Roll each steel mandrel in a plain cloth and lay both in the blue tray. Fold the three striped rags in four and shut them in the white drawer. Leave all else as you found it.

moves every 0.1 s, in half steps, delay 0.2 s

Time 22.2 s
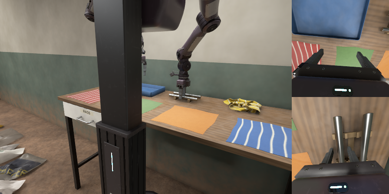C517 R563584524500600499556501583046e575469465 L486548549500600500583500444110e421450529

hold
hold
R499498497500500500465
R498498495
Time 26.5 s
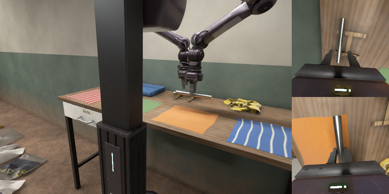C517 R566565472499600500556500583022e615453436 L571567536514596522447526419048e497462523

hold
hold
hold
hold
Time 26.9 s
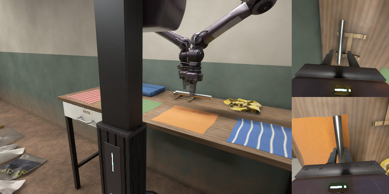C517 R566565472499600500556500583022e615453436 L572567535514597522446526420045e497462523

hold
hold
R496494500 L494498498
R495494502 L493498497
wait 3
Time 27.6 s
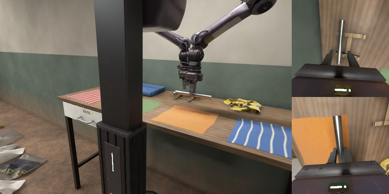C517 R565565473499600500556500583022e615453437 L571567535514597522446526420045e497462523

L498502499
L499508502
L501518503
L502524505
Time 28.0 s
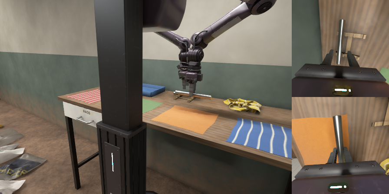C517 R565565473499600500556500583022e615453437 L571568535514597522446526420045e497462522

L502528505
L502530505
L504532506
L504532506
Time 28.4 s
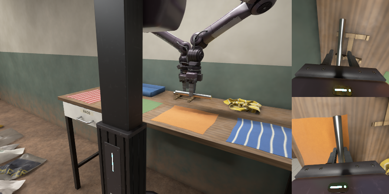C517 R565565473499600500556500583022e615453437 L573575537514597522446526420045e500467519

L502530505
L500526504
L501518503
L499510502
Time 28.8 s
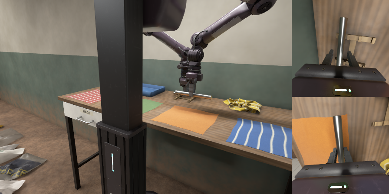C517 R565565473499600500556500583022e615453437 L574582538514597522446526420045e503472513

hold
hold
hold
hold
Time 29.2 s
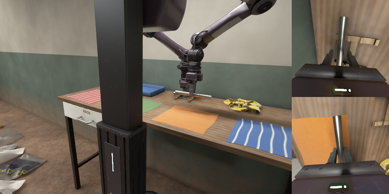C517 R565565473499600500556500583022e615453437 L574584539514597522446526420045e504473510

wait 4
L494496498500500500460
L494496498500500500460
L496496499500500500460
hold
L494498498501500498468
L494498498
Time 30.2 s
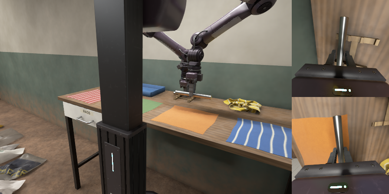C517 R565565473499600500556500583022e615453437 L575584539514597522446526420022e505473510

hold
hold
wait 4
L494492498
L493484497
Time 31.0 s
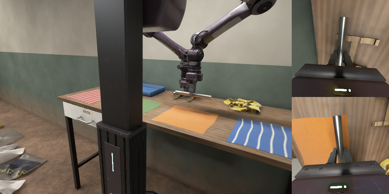C517 R565565473499600500556500583022e615453437 L575584539514596522446527420022e504473511

L494468498
L494456498500500500500
L491450494e492470525
L483450493e488470530
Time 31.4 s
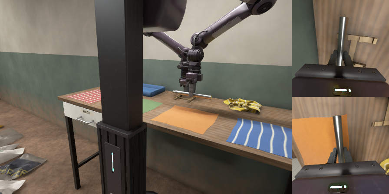C517 R565565473499600500556500583022e615453437 L574579539514597522446526420022e502470515

L469458492497500501500e479474532
L454466492495500502500e465478535
L437470490495500502500e452478539
L423472489494500504500e443478540
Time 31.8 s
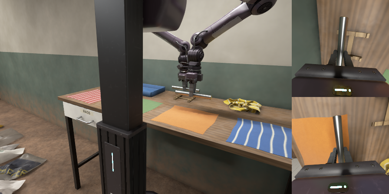C517 R566565473499600500556500583022e615453437 L568571537513597520446524419022e495463523

L418474489492500503500e440482537
L419476487491500505500e438482532
L421478488491500505500e445480526
L422480486492500503500
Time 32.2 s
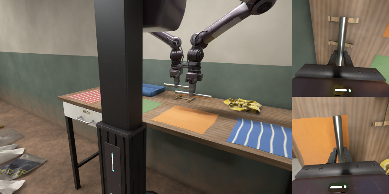C517 R565565473500600500556500583022e615453437 L551565535510598515445518418022e481458532

R499496497 L420484486494500504500
L420490486494500504500
L418496485494500504500
L419498483494500504500
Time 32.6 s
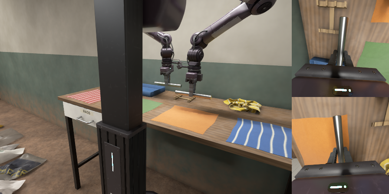C517 R565565473499600500556500583022e615453437 L534563532507599510445512417022e466455536

L419500481494500504500
L419500481496500505500
L421500482497500503500e445492498
L420500484495500502500e441486496
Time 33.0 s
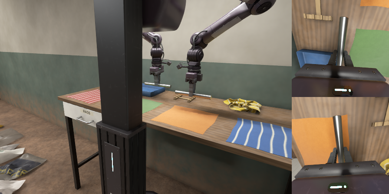C517 R565565473500600500556500583022e615453437 L517564529504600506445507417022e452454537

L419498483494500504500
L420498484494500504500
L425498483497500503500
L431500484497500503500
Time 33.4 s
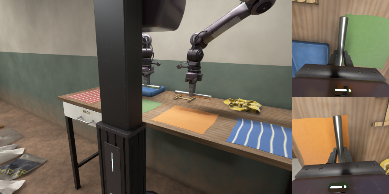C517 R565565473500600500556500583022e615453437 L499564526502600502444502417022e438451535

L449498487497500503500
L469496492
L485496494
hold
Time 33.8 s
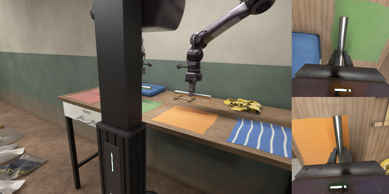C517 R565565473500600500556500583022e615453437 L488565524500600500444500417022e428450532

hold
hold
hold
L501494496
L504496495
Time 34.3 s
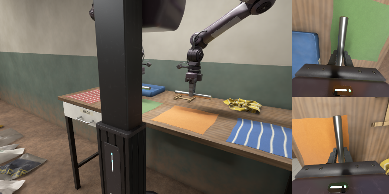C517 R565565473500600500556500583022e615453437 L487565523500600499444500417022e428450532

L503496497
hold
hold
hold
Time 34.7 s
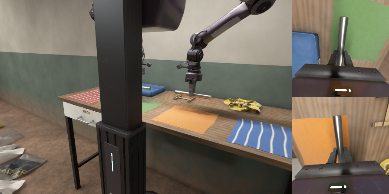C517 R565565473500600500556500583022e615453437 L488565523500600499444500417022e429451532

B498497500
B491489500
B482478500
B474467500
B469459500
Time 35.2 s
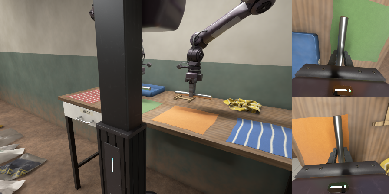C517 R566565471500600499556501583022e617453431 L488566521500600499445499417022e430450526

B466455500
B467457499
B471462499
B478472500
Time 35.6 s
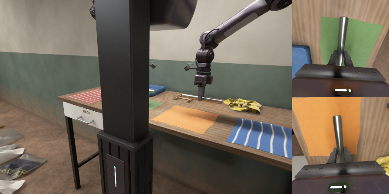C517 R574565446500600500556500583022e625453408 L497565497500600500444500417022e438451504

B487483501
L495500507498500499500
hold
hold
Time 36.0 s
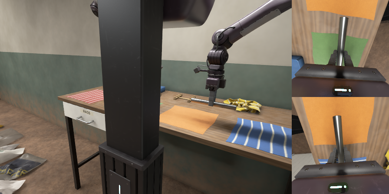C517 R579565434499600500556500583022e628453399 L501565484500600500444500417022e442451494

L497494497
hold
hold
hold
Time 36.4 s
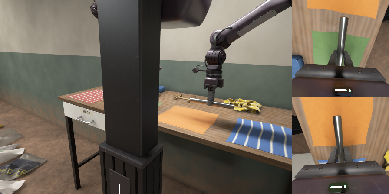C517 R578565436500600500556500583022e628453399 L500566487500600499445499417022e441451495

hold
hold
hold
R490500498 L490498498
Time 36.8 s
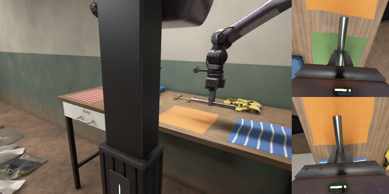C517 R578565435500600500556500583022e628453399 L501565485500600499444499417022e441451494

R477504498 L483502495
R461510502 L467512496
R445518504 L457518500
R437522507 L449522504
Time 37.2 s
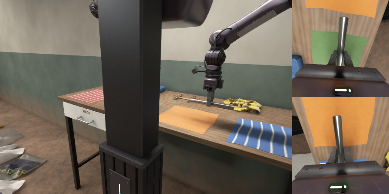C517 R575567435500600500556500583022e625456402 L498566485500600499444499417022e438451493

R432524510 L447524503
R432524510 L446526500
R432524508e447532541 L448524501e468508479
R439524506e449528536 L451522498502500501500
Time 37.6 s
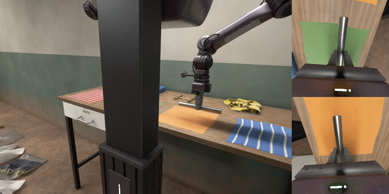C517 R560573438500600500556500583022e616464411 L487573487500600499444499417022e431451489

R447524505e452526528 L458522498
R463524501 L470522499
R480524501 L484522498
R494522500 L494520498
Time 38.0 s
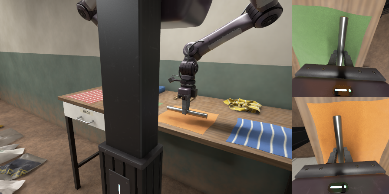C517 R547579440500600500556500583022e606470417 L476579487500600500444500417022e427453486

R499518497 L501518498
R501512496 L501512496
R501506496 L500504496
hold
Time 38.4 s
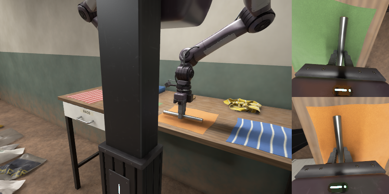C517 R546585440500600500556500583022e604473416 L475585487500600500444500417022e429455487

L499496497
hold
hold
hold
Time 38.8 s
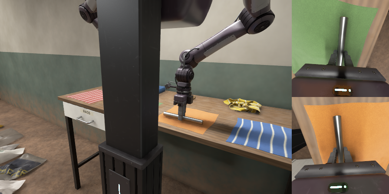C517 R546586440500600500556500583022e603473416 L475586487500600500444500417022e429456487

hold
R501496496 L501494496
R503496497 L503494497
hold
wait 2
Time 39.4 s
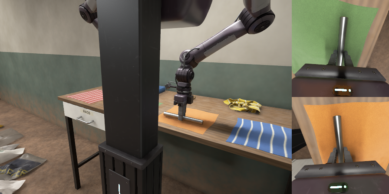C517 R546586440500600500556500583022e604473416 L475586487500600500444500417022e430456487

R500496496 L500496496
hold
R500498496 L500498496
R500498496
R500498496 L500498496
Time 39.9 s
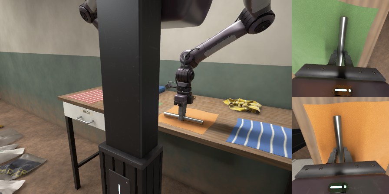C517 R546586440500600500556500583022e604474416 L475586487500600500444500417022e430456487

R500498496 L500498496501500498500
hold
hold
hold
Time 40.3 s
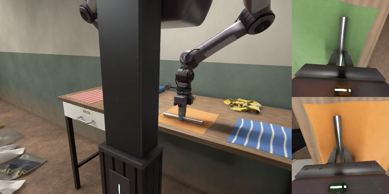C517 R546586439500600500556500583022e603474416 L475586487500600500444500417022e430456487

R501496498
hold
R499498497
hold
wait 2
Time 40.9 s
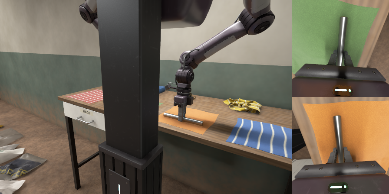C517 R546587439500600500556500583022e603474416 L475586487500600500444500417022e430456487

L501494498500500500500
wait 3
L501494496
R501500496500500500511 L501498496500500500511
hold
hold
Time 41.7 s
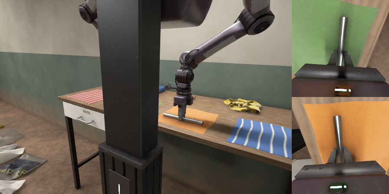C517 R546587440500600500556500583022e603474416 L475586487500600500444500417022e430456487

hold
R501498498
hold
hold
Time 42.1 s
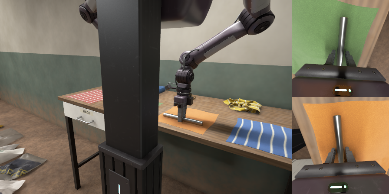C517 R546587439500600500556500583033e603474416 L475586487500600500444500417033e430456487

hold
R501494496 L499494497
R501486496 L500488496
R501474498 L501478496
R501466498 L501468496
R501466492 L504466489
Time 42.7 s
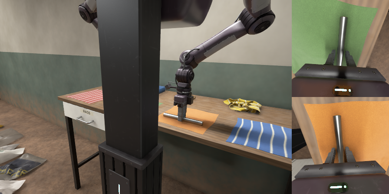C517 R546585439500600500556500583033e604473416 L475585487500600500444500417033e428455486

R503468486 L515466478
R507474477 L525470463
R509480471 L533476449
R512488470 L542484441
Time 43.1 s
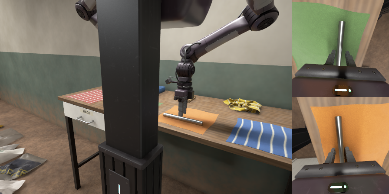C517 R546578438500600500556500583033e608470415 L477577484500600500444500417033e426453485

R511494472 L547490441
R510498474 L552496445e550520526
R510502474 L553500448
R510502474e507496494 L555502448
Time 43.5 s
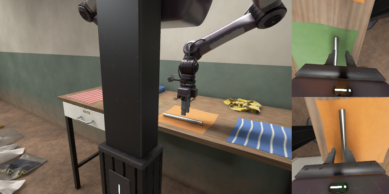C517 R549576432500600500556500583033e611469412 L487575472500600500444500417033e433456489

R508502473 L554502444
R508502475 L556502445
R508504473 L555502447
R510504476 L555502447
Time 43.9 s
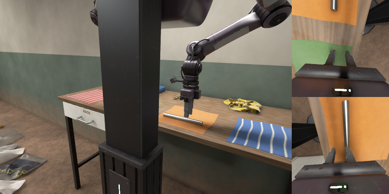C517 R551576427500600500556500583033e614469410 L499575461500600500444500417033e447464493

R510502476 L555502448e575534501
R510502476 L555502448e576532498
R509504478 L555502448e572532492
R506506479 L546506454
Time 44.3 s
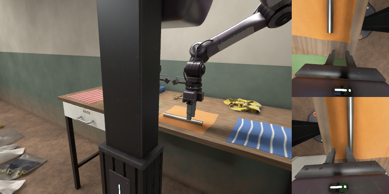C517 R553577422500600500556500583033e616469407 L511576449500600500444500417033e463472493

R507510483 L536512463
R504516489 L525518475
R500520496 L517522485
R498522499 L510526491
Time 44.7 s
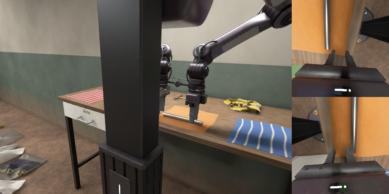C517 R555579418500600500556500583033e617470405 L521578440500600500444500417033e474478490

R498520499e497516492 L504524495
R498516499e499518487 L503518497
R499510497e499516487 L503510497
Re501508492 L501504496
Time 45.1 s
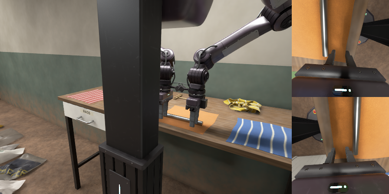C517 R554584418500600500556500583033e616473403 L523584439500600500444500417033e476481488

hold
hold
hold
L498500499
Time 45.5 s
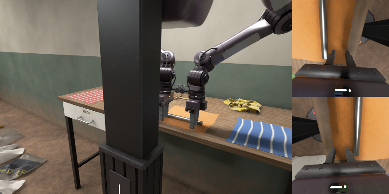C517 R555585418500600500556500583033e617474402 L523585439500600500444500417033e476481487

hold
R498500499
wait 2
R498498499
hold
R498500499
R498506499 L500504500
R499510497 L500510500
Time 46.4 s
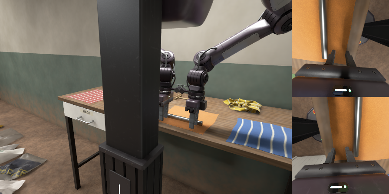C517 R554585418500600500556500583033e616474403 L523585439500600500444500417033e476481487

R499512497 L500514500
R501512498 L500512500
R499510497
R499506497 L500502500500500500497
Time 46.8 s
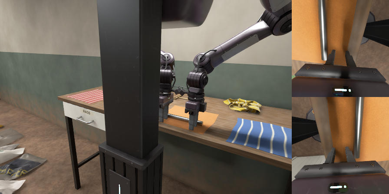C517 R554588418500600500556500583033e616476402 L524587439500600500444500417033e476482487

R499504497 L500502500500500500496
L500502500500500500509
R499502497500500500497
R499502497500500500509
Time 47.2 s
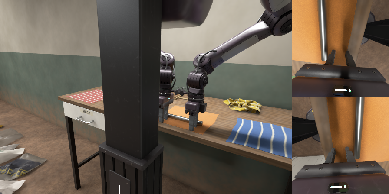C517 R554587418500600500556500583033e616476402 L524587439500600500444500417029e476482487

L500500500
hold
R499500497
L498502499
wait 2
